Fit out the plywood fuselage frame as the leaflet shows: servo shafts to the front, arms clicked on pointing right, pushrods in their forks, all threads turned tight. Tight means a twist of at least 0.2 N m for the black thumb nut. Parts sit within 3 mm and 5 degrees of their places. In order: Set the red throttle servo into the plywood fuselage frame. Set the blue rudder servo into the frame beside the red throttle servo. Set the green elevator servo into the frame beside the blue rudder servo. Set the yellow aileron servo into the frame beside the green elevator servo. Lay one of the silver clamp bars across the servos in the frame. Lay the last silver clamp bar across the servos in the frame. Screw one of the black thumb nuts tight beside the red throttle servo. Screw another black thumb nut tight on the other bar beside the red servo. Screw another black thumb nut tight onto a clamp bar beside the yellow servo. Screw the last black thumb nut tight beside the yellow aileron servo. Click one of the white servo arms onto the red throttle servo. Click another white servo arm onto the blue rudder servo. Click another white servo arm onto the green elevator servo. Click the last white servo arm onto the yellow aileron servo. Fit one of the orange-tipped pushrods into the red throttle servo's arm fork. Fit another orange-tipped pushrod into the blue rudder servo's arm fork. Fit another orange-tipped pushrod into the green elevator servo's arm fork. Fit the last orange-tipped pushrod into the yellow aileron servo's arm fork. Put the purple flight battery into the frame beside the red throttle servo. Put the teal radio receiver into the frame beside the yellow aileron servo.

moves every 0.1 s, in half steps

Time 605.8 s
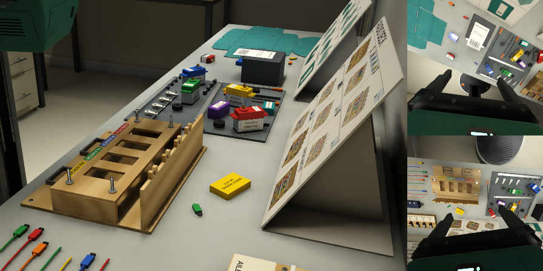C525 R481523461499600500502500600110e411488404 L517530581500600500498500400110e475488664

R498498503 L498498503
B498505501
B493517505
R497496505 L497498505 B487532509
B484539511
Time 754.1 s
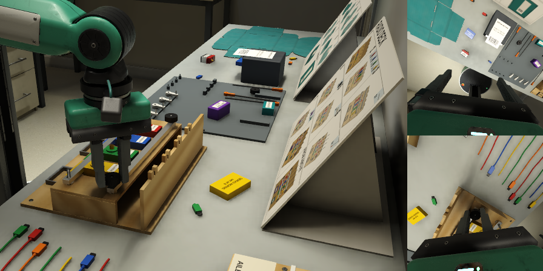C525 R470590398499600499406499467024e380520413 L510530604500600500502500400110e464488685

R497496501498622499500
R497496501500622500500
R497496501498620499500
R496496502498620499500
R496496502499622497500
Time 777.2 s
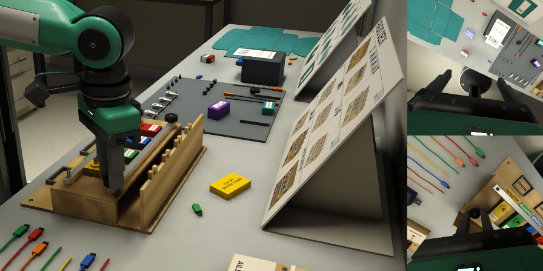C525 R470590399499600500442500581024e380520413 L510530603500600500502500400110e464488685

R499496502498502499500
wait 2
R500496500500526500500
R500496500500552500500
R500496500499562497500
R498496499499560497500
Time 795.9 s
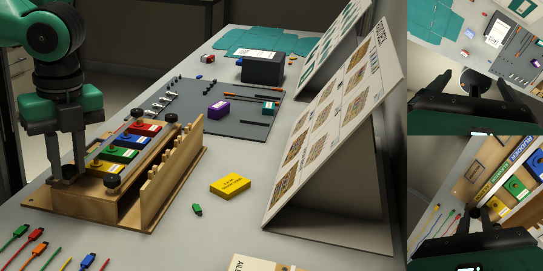C525 R453590404500600499588501547025e363515416 L510530603500600500502500400110e464488685

R498498503501620498492e506502499
R498498503500622500500
R500498504501620498500
R500498504501620498500e506502499
R501498503501620498500
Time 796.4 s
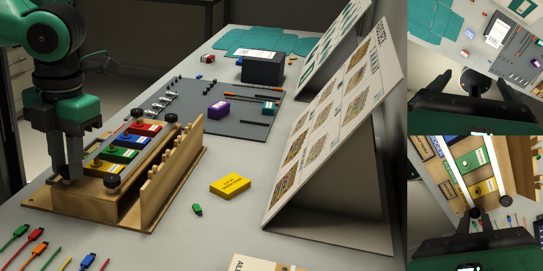C525 R452590404499600499582501443024e363515416 L510530603500600500502500400110e464488685

R501498503499622497500
R501498503499622497500e506502499
R501498503499620497500
R502498501499620497500
R502496501498622499500e506500499
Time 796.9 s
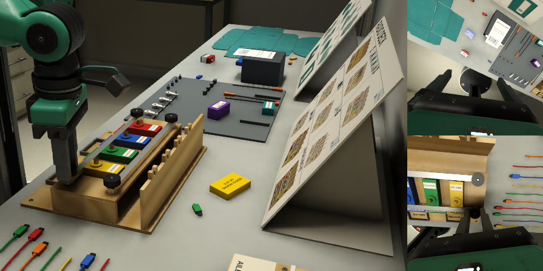C525 R452590404499600500487500401024e363514416 L509530603500600500502500400110e464488684

R502496501498622499500
R502496501498620499500
R503496499498620499500e501504498
R501496498498620499500
R501496498498620499500
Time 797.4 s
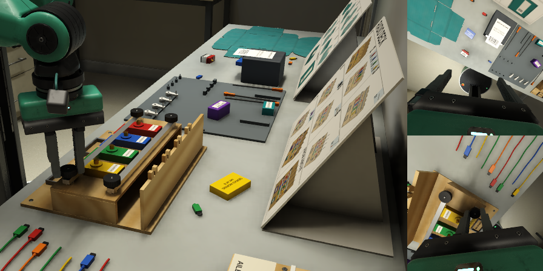C525 R452590405499600500406499466024e363514416 L509530603500600500502500400110e465488685

R501496498498622499500
R501496498498622499500e503500499
R498496499498620499500
R498496499498620499500
R498496499497622501500e503500499
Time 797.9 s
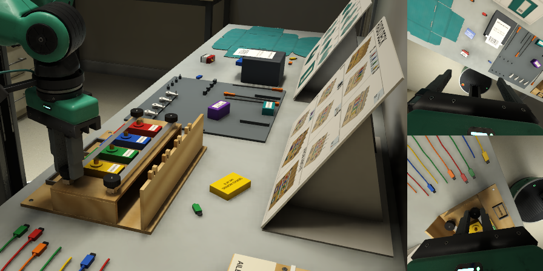C525 R453590404500600500427500568024e363513416 L510530603500600500502500400110e465488685

R498496499498622499500
R498496499500604500510
R497496501500524500507
R497496501498436499500e501508498
R499498502498388499500
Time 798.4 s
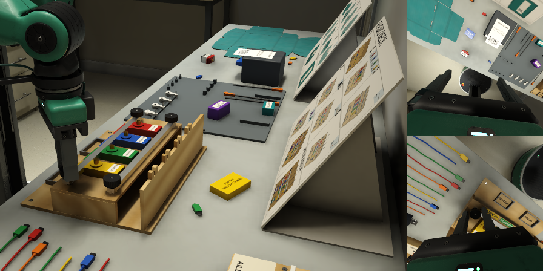C525 R452590404500600499443500582031e363513416 L510530603500600500501500400110e464488685

R499498502500380500500
R498498503499380502500
R499498502500380500500e501508498
R499498502500380500500
R499498502500380500500
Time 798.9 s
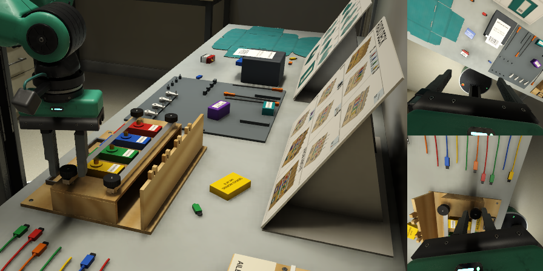C525 R453590404499600500401499487031e363514416 L510530603500600500502500400110e465488685

R499496502498380499500
R499496502498378499500e503504499
R496496502500378500500
R496498502500380500500e498510499
R497498501500382500500
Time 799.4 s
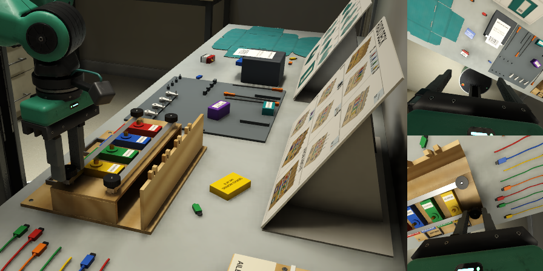C525 R452590404500600500467499406031e363514416 L510530603500600500502500400110e464488685

R499498502500380500500
R499498502499380502500
R499496502498380499500e506506499
R499496502500380500500
R496496502500378500500
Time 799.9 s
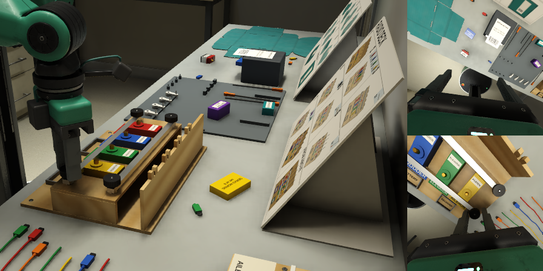C525 R453590404499600499568500427031e363515416 L510530603500600500502500400110e464488685

R496498502500380500500e498506499
R499498502500380500500
R499498502500380500500
R499498502500380500500
R499496502498378499500e503504499
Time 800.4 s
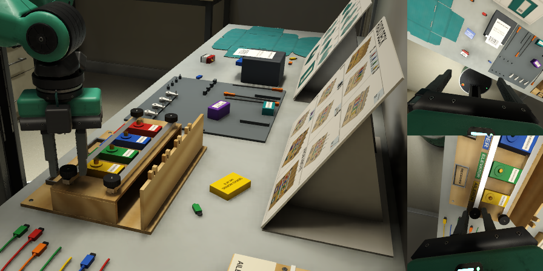C525 R453590404500600500596500527031e363515416 L510530603500600500502500400110e465488685

R499496502498380499500
R497498501499380502500
R497498501499396502488e501506498
R499498502500476500500
R499498502500564500500
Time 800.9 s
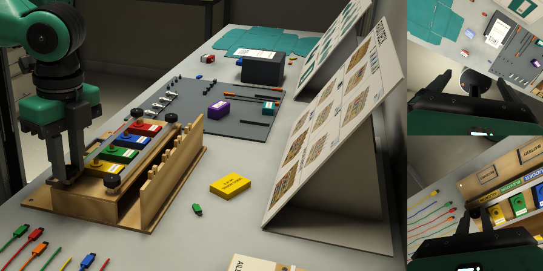C525 R453590404499600499562501579025e363516416 L510530603500600500501500400110e464488685

R499498502500612500500
R499498502501620498492e503502499
R499498502501620498500
R499498502498620499500
R499496502498622499500e506500499
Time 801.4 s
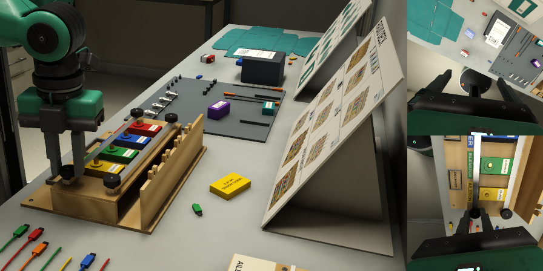C525 R452590404499600499599501483024e363515416 L510530603500600500502500400110e464488685

R499496502499622497500
R501496503499622497500
R501496503499620497500e506502499
R501496503499620497500
R501496503499622497500
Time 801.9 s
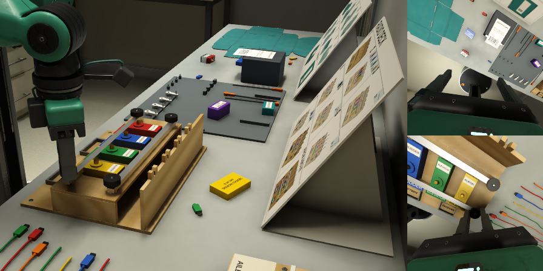C525 R452590404499600500530500405024e363515416 L509530603500600500501500400110e464488685

R502496501499622497500e503500499
R502496501499620497500
R502496501498620499500
R500496500498620499500e503500499
R500496500498622499500
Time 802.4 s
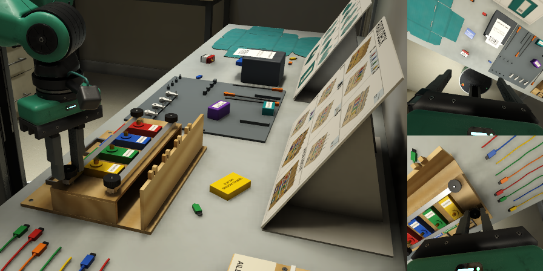C525 R452590404499600500429499429024e363514416 L510530603500600500502500400110e465488684

R500496500498622499500
R500496500498622499500e506500499
R500496500498620499500
R500496500498620499500
R500496500498622499500e506502499
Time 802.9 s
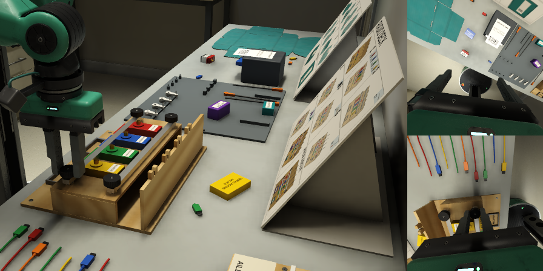C525 R453590404500600500405500530024e363513416 L510530603500600500502500400110e464488685

R500496500500620500500
R498496499500620500500
R498496499500620500500e506500499
R497496501500614500500
R497496501500574500500
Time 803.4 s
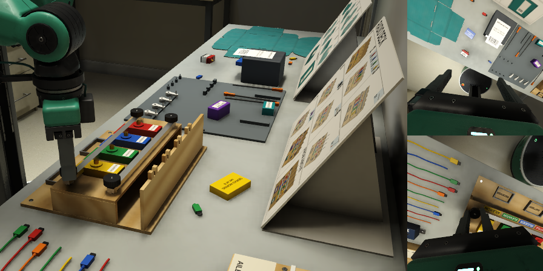C525 R453590404500600499478500598024e363513416 L510530603500600500502500400110e464488685

R497496501500528500500
hold
hold
R497496501500452500510
R497496501500404500507e504510498
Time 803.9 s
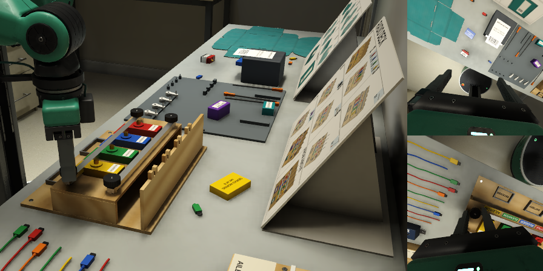C525 R453590404500600500462500592033e363512416 L510530603500600500502500400110e464488685

R499496502500380500500
R499498502500378500500
R498498503499380502500
R498498503498380499500e503506499
R499498502500378500500
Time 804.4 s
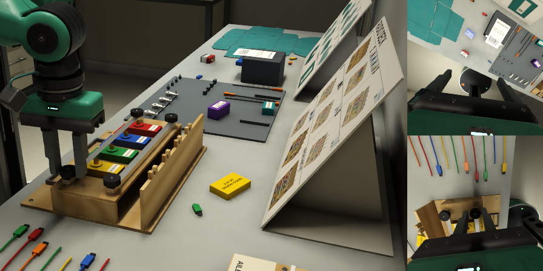C525 R453590404500600500400500508031e363513416 L510531603499600500502500400110e464488685

R499496502500378500500
R499496502500380500500e504506498
R499498502498380499500
R499498502498380499500
R496498502500380500500e506506499
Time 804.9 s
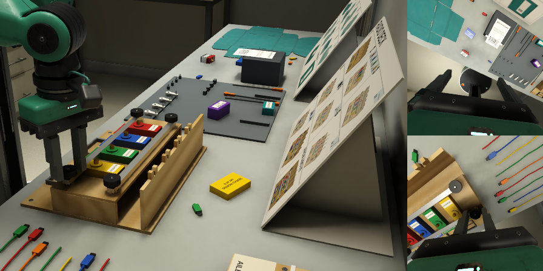C525 R453590404499600499447499415031e363514416 L510530603500600500502500400110e465488685

R497496501500380500500
R499496502500378500500
R499496502500380500500e501508498
R498498503500380500500
R499498502498380499500
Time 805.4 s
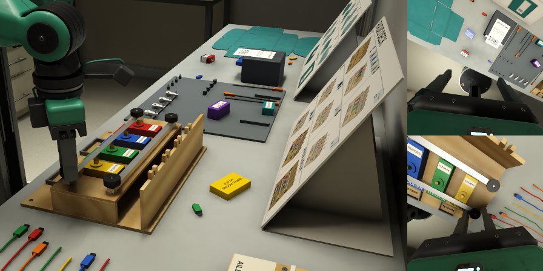C525 R453590404499600500551500414031e363515416 L510530603500600500502500400110e464488685

R497498501497380501500
R497498501499380502500e501508498
R496498502500380500500
R499498502500380500500
R499496502499380502500
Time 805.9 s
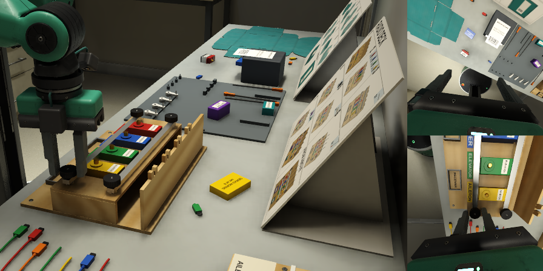C525 R453590404500600499600500505031e363515416 L510530603500600500502500400110e464488685

R499496502499378502500e501506498
R499498502500380500500
R499498502500380500500
R496498502500396500488
R498496503500476500500e506504499
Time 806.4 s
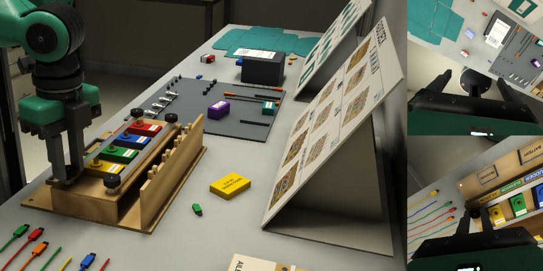C525 R453590404500600499551500586024e363515416 L510530603500600500502500400110e465488685

R499496502500564500500
R499496502500610500500
R499496502500622500493e506500499
R499496502500622500500
R499496502500622500504
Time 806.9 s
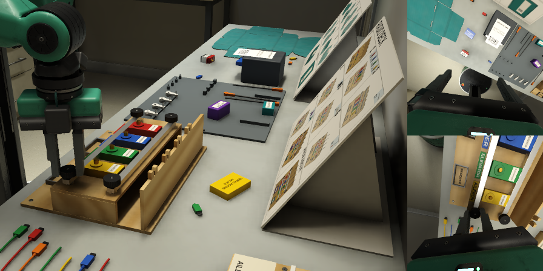C525 R452590404499600499600501504024e363515416 L510530603500600500501500400110e464488685

R499496502501620498500e506502499
R499496502499620497500
R499496502498620499500
R499496502500620500500e501502498
R501496503498622499500
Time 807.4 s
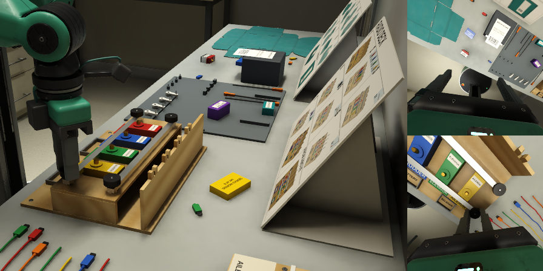C525 R452590404499600499550500413024e363515416 L510530603500600500501500400110e464488685

R501496503499620497500
R501496503499620497500e500500500
R500496500498620499500
R500496500500622500500
R500496500498622499500e503500499
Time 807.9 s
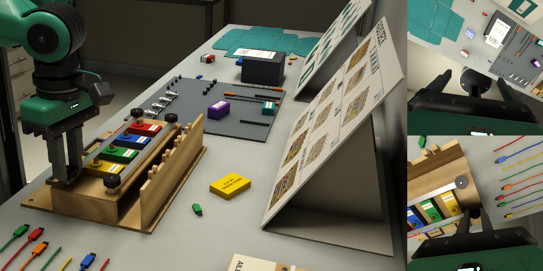C525 R452590404499600500446499416024e363514416 L510530604500600500502500400110e465488685

R500496500498620499500
R500496500498620499500
R500496500498620499500
R500496500498620499500e506502499
R500496500498622499500
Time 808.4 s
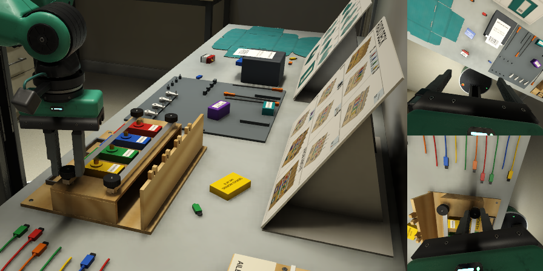C525 R452590404499600500400499509024e364514416 L510530603500600500502500400110e464488685

R500496500498622499500
R500496500498622499500e503500499
R498496499498620499500
R498496499498620499500
R497496501498606499510
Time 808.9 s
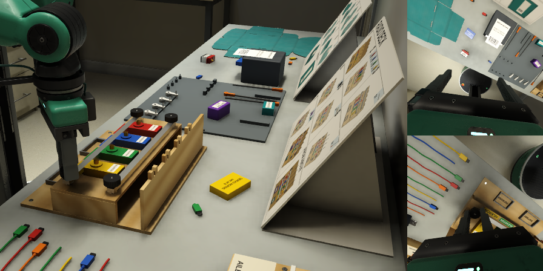C525 R453590404499600500461500592025e364513416 L510530603500600500502500400110e464488685

R497496501498526499508e498506499
R499496502498436499500
R499498502500388500500
R499500502500380500500
R499498502500378500500e501508498
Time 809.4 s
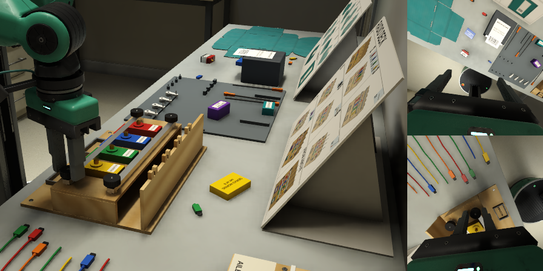C525 R453590404499600500413500550032e364513416 L510530603500600500502500400110e465488685

R499496502498380499500
R498496503498380499500
R496496502499380502500
R497498501499380502500e504510498
R499498502500380500500
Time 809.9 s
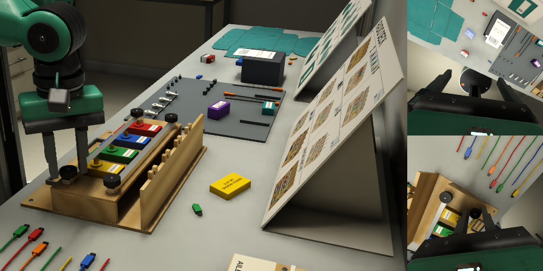C525 R453590404499600499416499446032e363514416 L510530603499600500502500400110e465488685

R499498502500380500500
R497498501500378500500
R499496502500378500500e501508498
R499496502500380500500
R498498503500380500500
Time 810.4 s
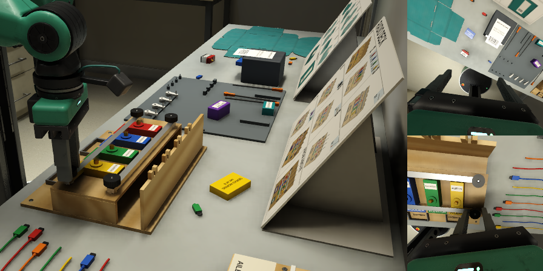C525 R453590404499600499509500400032e363515416 L510530603500600500502500400110e465488685

R496498502500380500500
R497496501500380500500e503502499
R497496501500380500500
R499498502500380500500e498508499
R499498502498380499500
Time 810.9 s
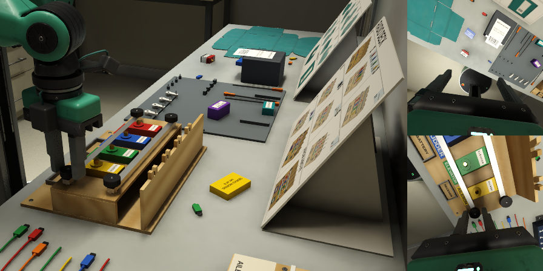C525 R453590404499600499593500463032e363515416 L510530603500600500502500400110e464488685

R499498502498380499500
R499498502499380502500e501506498
R498496503499378502500
R499496502500378500500
R497498501500380500500
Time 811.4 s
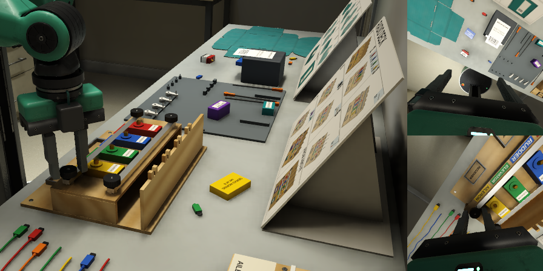C525 R453590404500600499576500566032e363516416 L510530603500600500502500400110e465488685

R497498501500390500500e506504499
R499498502499428502500
hold
hold
hold
R496496502
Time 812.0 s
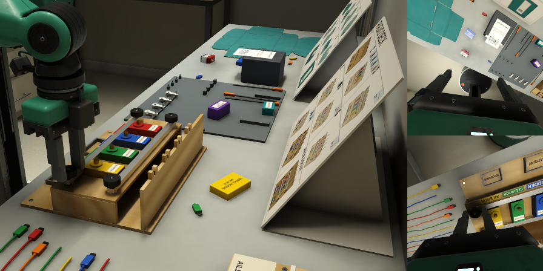C525 R453590404499600499542501591032e363516416 L510530603500600500502500400110e464488685

hold
R499498502501526498487
R499498502501572498500
R499498502500606500500e501506498
R499498502500618500500
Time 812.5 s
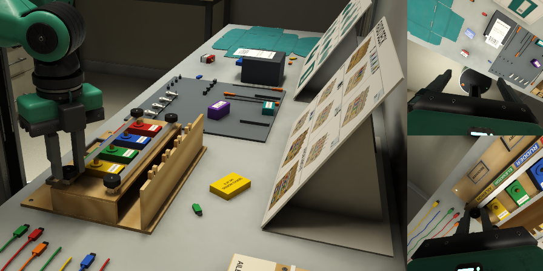C525 R452590404499600499583501556024e363516416 L510530603500600500502500400110e464488685

R499498502500620500492
R499498502498620499500
R499498502498622499500e503500499
R499498502501620498500
R499498502501620498500
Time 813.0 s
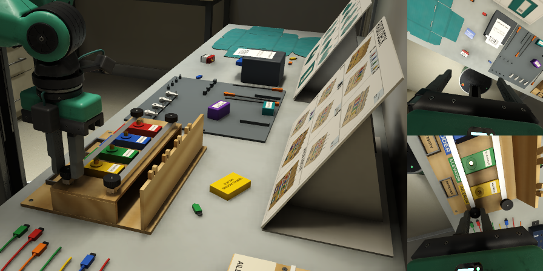C525 R452590404499600500588501452024e363515416 L510530603500600500502500400110e465488685

R499498502499620497500e503500499
R499498502498620499500
R501498503498620499500
R501498503498620499500e506502499
R502498501499620497500
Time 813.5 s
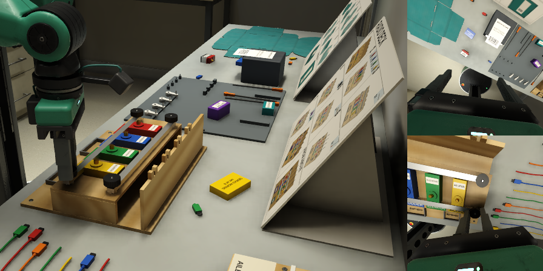C525 R452590404499600500498500400024e363515416 L510530603500600500502500400110e465488685

R500496500499620497500
R500496500498620499500e503500499
R500496500498620499500
R500496500498620499500
R500496500498620499500
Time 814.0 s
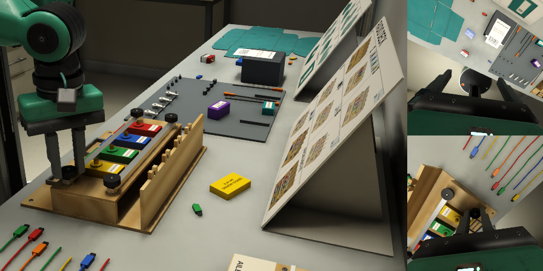C525 R453590404499600499411499455024e363514416 L510530603500600500502500400110e464488684

R499496502500620500500e501504498
R498496503501622498500
R499498502501624498500
R499498502500624500500
R501498503500624500500e506502499
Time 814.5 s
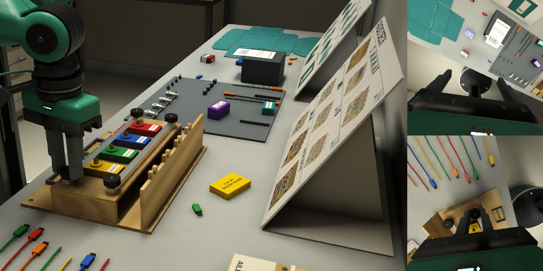C525 R452590404499600500418499558025e363513416 L510530603500600500502500400110e465488685

R501498503498596499500
R499496502500550500500
hold
hold
R500496500498526499500
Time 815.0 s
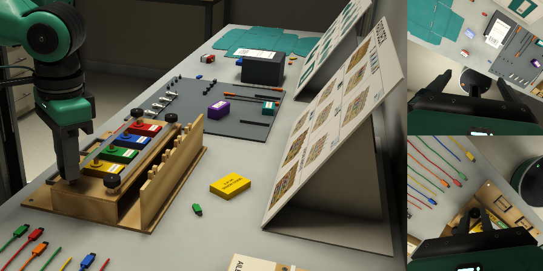C525 R453590404499600500442500581024e363513416 L510530603500600500502500400110e464488685

R500496500498552499500
R500496500501564498500
R500496500501560498500
R497496501498540499500
R497496501498518499500
